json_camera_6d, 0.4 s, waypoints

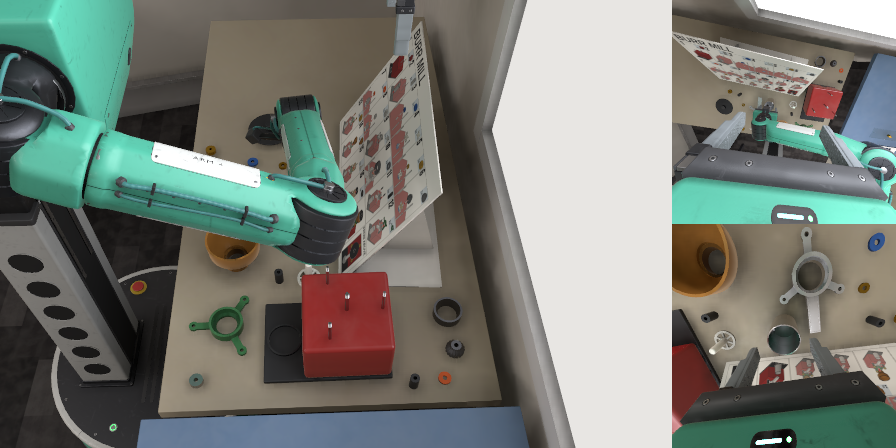R -71 -75 1348, 0 61 79, -3 -79 61, 74. L 92 -303 957, -1 61 80, 3 79 -61, 110. Base. Camera 1887, 0 -61 -79
{"right": {"position": [-0.071, -0.075, 1.348], "rotation": [-0.999, 0.024, -0.022, -0.033, -0.792, 0.610], "gripper": 0.074}, "left": {"position": [0.092, -0.303, 0.957], "rotation": [0.999, -0.024, 0.025, 0.034, 0.795, -0.606], "gripper": 0.110}, "base": [0.000, 0.000, 0.000]}

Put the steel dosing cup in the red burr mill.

{"right": {"position": [-0.072, -0.041, 1.391], "rotation": [-0.999, 0.025, -0.022, -0.033, -0.793, 0.608], "gripper": 0.074}, "left": {"position": [0.092, -0.303, 0.957], "rotation": [0.999, -0.025, 0.024, 0.034, 0.795, -0.606], "gripper": 0.110}, "base": [0.000, 0.000, 0.000]}
